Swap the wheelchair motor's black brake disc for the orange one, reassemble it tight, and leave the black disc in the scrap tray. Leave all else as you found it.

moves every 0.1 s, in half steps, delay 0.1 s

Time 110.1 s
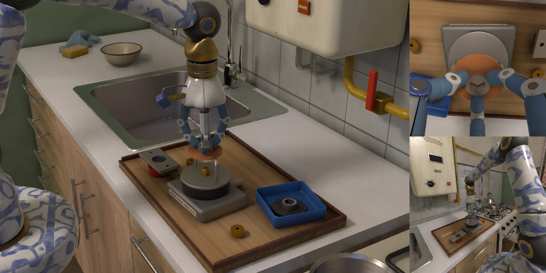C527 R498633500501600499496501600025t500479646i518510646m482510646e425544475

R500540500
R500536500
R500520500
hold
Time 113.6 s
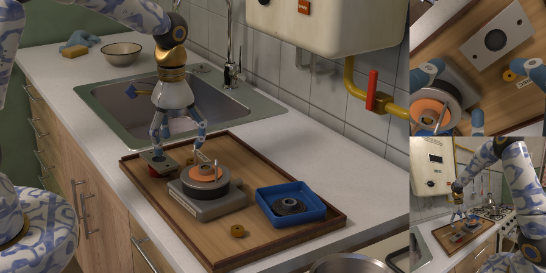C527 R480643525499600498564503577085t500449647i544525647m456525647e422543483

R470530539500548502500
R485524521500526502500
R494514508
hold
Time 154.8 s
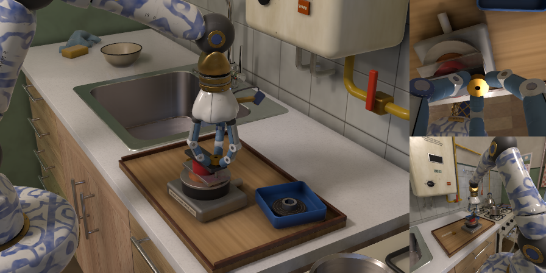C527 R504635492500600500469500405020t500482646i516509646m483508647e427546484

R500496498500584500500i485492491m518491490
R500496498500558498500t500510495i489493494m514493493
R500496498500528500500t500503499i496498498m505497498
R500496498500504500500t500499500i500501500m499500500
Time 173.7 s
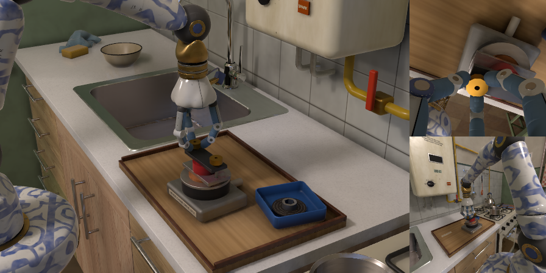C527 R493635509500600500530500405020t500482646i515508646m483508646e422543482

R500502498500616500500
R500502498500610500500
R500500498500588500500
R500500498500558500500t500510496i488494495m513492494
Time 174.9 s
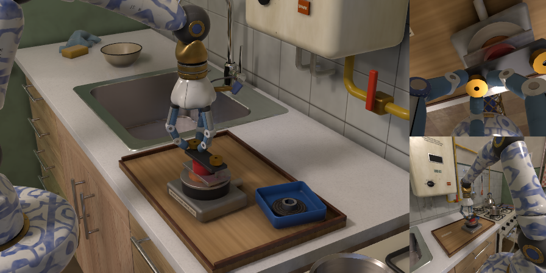C527 R493635508500600500475500403027t500478646i518510646m480510646e422543483

R500498500500390500500
R500498500500390500500i501501500m500501500
R500500500500390500500t500499500i502501500
R500500500498390500500m499501500
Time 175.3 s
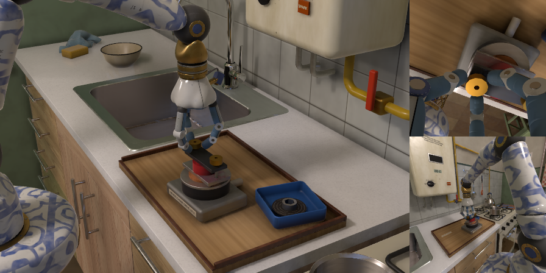C527 R493635508500600500551500414029t500477646i519511646m480510646e422543481

R500500500498390500500m499501500
R500500500500390500500
R500500498500392502500
R500500500500392502500
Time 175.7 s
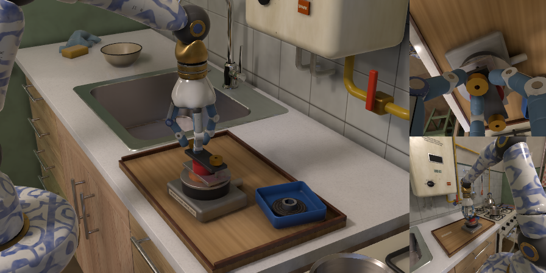C527 R493635508500600500597500477031t500476646i520512646m479511646e423543479

R500500500500388500500
R500500500500390500500
R500500500500390500500
R500500500500390500500
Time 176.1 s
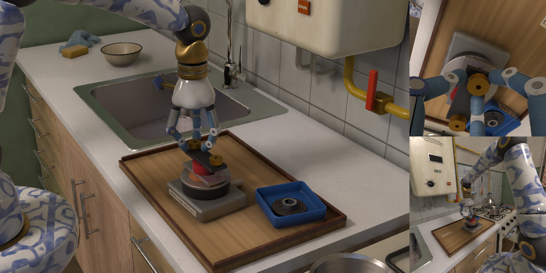C527 R493635508500600500585500552031t500476646i520512646m479512646e424544477

R500500500500390500500
R500498500500390500500
R500500500500390500500
R500500500498390500500e507502482
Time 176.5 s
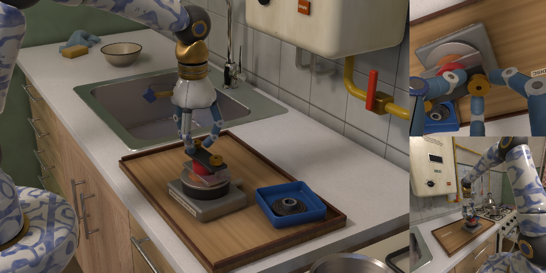C527 R493635508500600500522500597031t500476646i520512646m479512646e425544475

R500500500498388500500
R500498500500388500500
R500500500500390500500
R500500500500390500500
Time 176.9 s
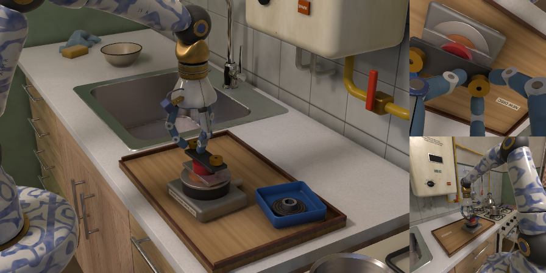C527 R493635508500600500445500584031t500476646i520512646m479512646e426545472

R500500500500390500500
R500500498500390500500
R498500500500390500500
R500500500500394500500t500502500i499499500m502499500
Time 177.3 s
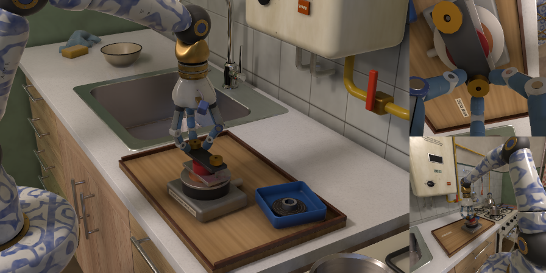C527 R493635508500600500402500520031t500476646i520512646m479512646e428545469

R500500500500416500500t500505500i497498500m504498500
R500498500500444500500
R500500500500472500500t500505500i497498500m504498500
R500500500t500499500i497498501m500501500
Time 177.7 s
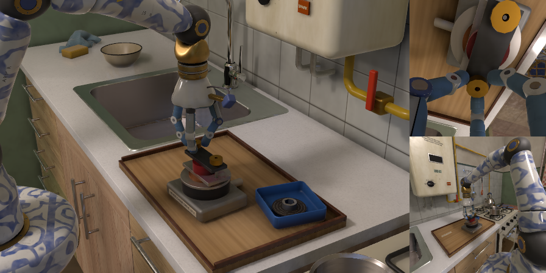C527 R493635508500600500408500461026t500480647i518511646m481510647e429546466

Rt500499500i497498501
Rt500504499i498499499m505498498
R500500500500508500500t500509496i492495495m511494495
R500500500500546500500t500510496i491495494m512493494
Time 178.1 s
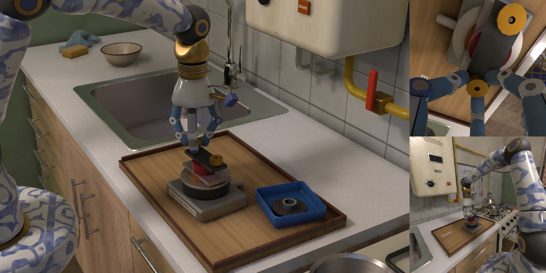C527 R493635508500600500410500456024t500480647i516510647m481511647e429546465

R500500500502588500500t500510496i489494494m513492494
R500498500502608500500t500510496i488494494m513492494
R500498500500612500500t500512495i486493493m514490493
R500498500500616500500t500513494i485492492m516489491
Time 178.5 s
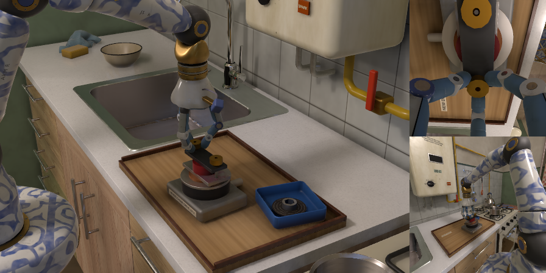C527 R493635508500600500400500507021t500482646i516509646m484510646e428545468

R500498500500616500500i484491491m517489490
R500498500500616500500
R500498500500614500500i484492491
R500498500500614500500
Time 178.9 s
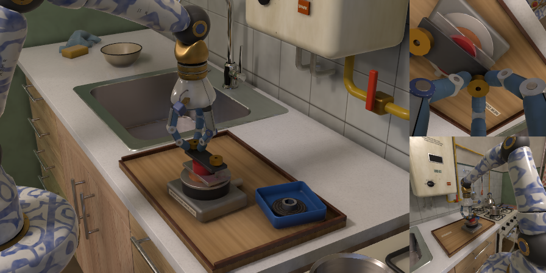C527 R493635508500600500437500578020t500483646i516509646m484511646e426544472

R502498500500614500500t500513494i483493491m515488491
R502498500500614500500
R502498500500614500500
R502498500502614500500
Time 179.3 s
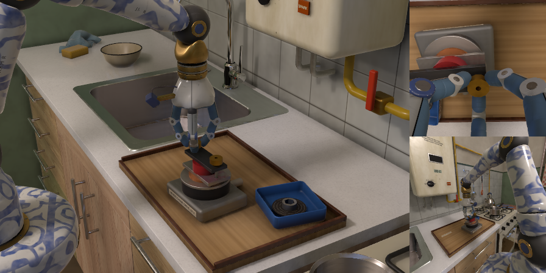C527 R493635508500600500515500599020t500483646i517509646m485511646e425544475

R502498500502614500500
R502498498500614500500
R502498498500616500500
R502498498500614500500
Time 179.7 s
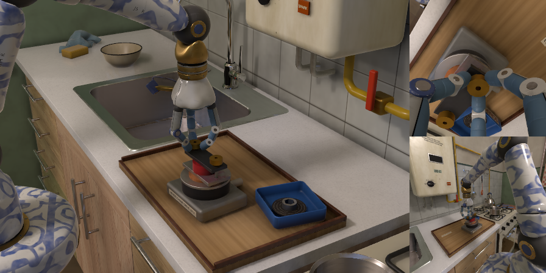C527 R493635509500600500583500556020t500482646i517509646m485510646e424544477

R502498498500614500500
R502498498500614500500
R502498498500614498500t501514493i483494492
R502498498500614498500
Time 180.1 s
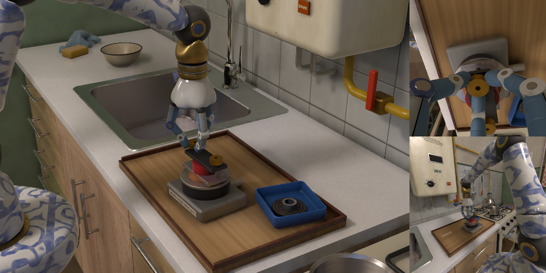C527 R493635509499600500597501477020t500482646i516508646m485510646e423544480

R502498498500616500500
R502498498500616500500
R502498498500614498500
R500498496500614498500
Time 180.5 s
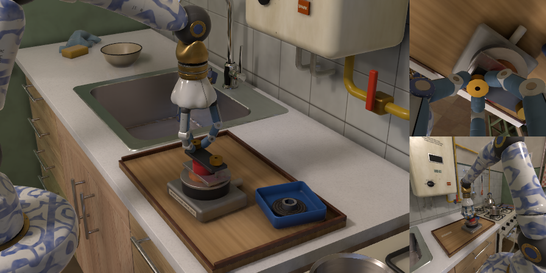C527 R493635509499600500549500413020t500482646i516509646m484510646e422544482

R500498496500614500500
R500498498500614500500e500500502
R500498498500610500500
R500498498500588500500
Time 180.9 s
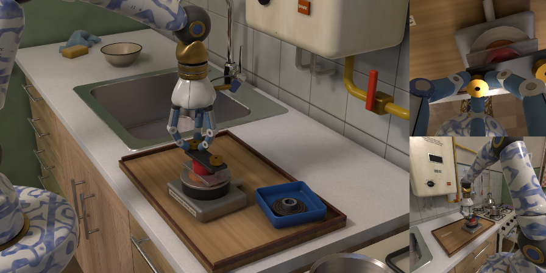C527 R493635509500600500470500405020t500482646i515509646m484509646e422543483

R500498498500556500500t501511495i488495494m513491493
R500498498500528500500t500504498i496498498m505497498
R500498498500504500500t500499500i501500500m500501500
R500498498500478500500t500499500i501501500m499501500
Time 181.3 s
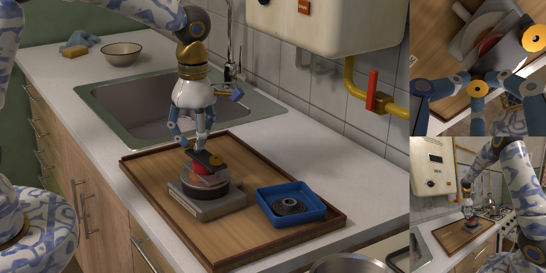C527 R493635509500600500431500428021t500482646i515509646m483510646e421543484

R500500500500452500500t500498500i502501500m499501500
R500500500500424500500t500498500i502501500m499501500
R500500500500404500500t500497500i502501500m498501500
R498500500500394500500
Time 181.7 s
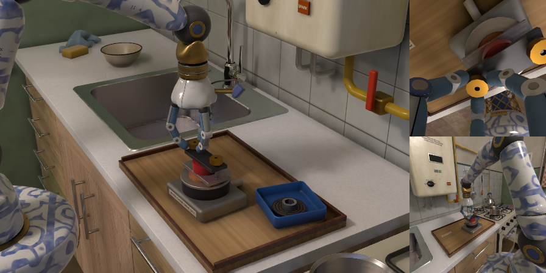C527 R493635508500600500457500410026t500479647i518510646m481511647e422543483

R500500498500390500500i501501500m499500500
R500498498500390500500i502501501
R500498500500390500500
R500500500500390500500t500499500m500501500
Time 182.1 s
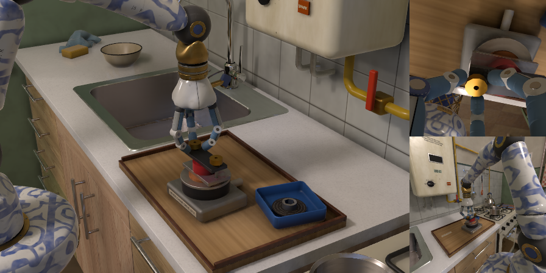C527 R493635508500600500533500406030t500477647i519511646m479511647e422543481

R500500500500390500500i501500500
R500500500500392500500
R500500500500390500500
R500500500500390500500
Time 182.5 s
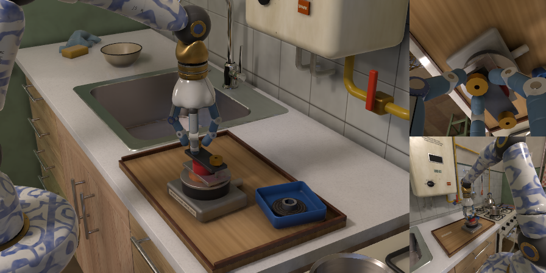C527 R493635508500600500590500457032t500476647i520512647m479512647e423543480

R500500500500390500500
R500500500500390500500
R500500500500390500500
R500500500500390500500
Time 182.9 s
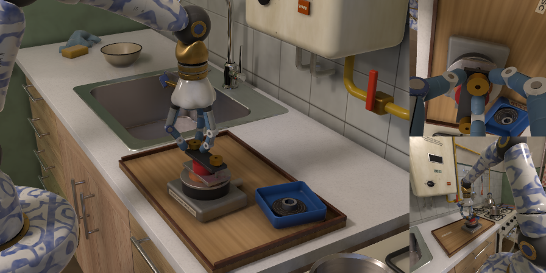C527 R493635508500600500594500534032t500476647i521512647m479512647e424544478

R500500500498388500500
R500500500498390500500
R500500500500390500500
R500498500500390500500
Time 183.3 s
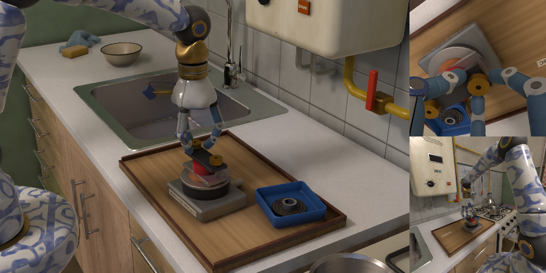C527 R493635508500600500541500591032t500476647i521512647m479512647e425544476

R500498500500390500500
R500500500500388500500
R500500500500390500500e507504480
R500500500500390500500
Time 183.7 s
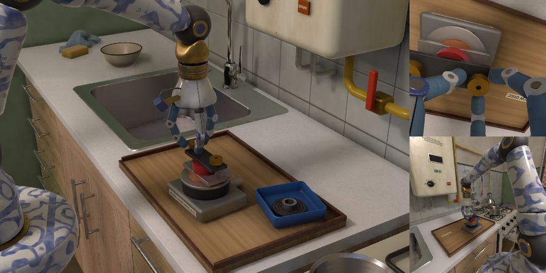C527 R493635508500600500464500593032t500476647i521512647m479512647e426544473

R500500500500390500500
R500500500500390500500
R500500500500390500500
R498500500500390500500
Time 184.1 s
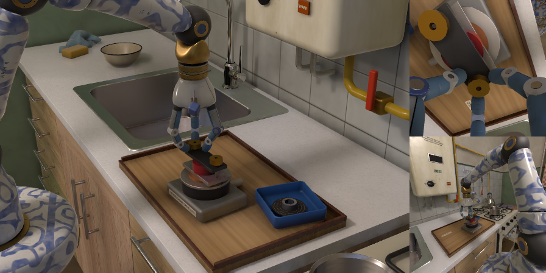C527 R493635508500600500412500548032t500476647i521512647m479512647e428545469

R500500500500396500500t500503500i497499500m503498500
R500498500500418500500t500506500i495497500m505497500
R500500500500442500500
R500500500500472500500t500506500i495497500m505497500
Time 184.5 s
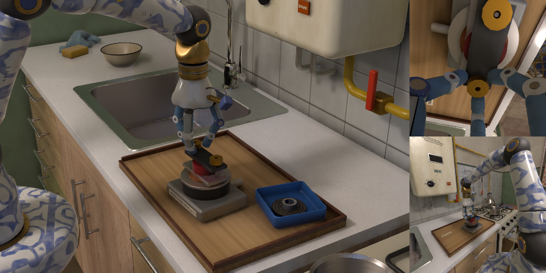C527 R493635508500600500405500469027t500479647i519511647m481511647e429546466

R500500500500490500500t500503499i496498498m505497498
Rt500507497i491495495m510494495
Rt500511494i485491491m516491491
R500500498500508500500t500512493i484491491m517491490
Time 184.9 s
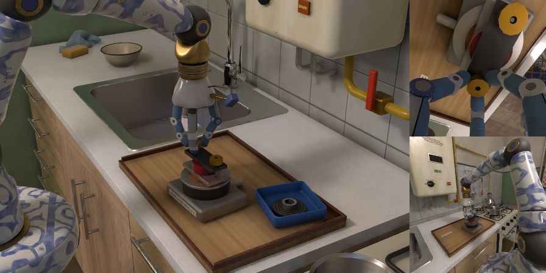C527 R493635508500600500410500456022t500481647i516510647m483509647e430546465

R500500498500546500500m517491490
R500498500500588498500t500512494
R500498500500610498500i484491491m518490490
R500498500500614500500m517490490
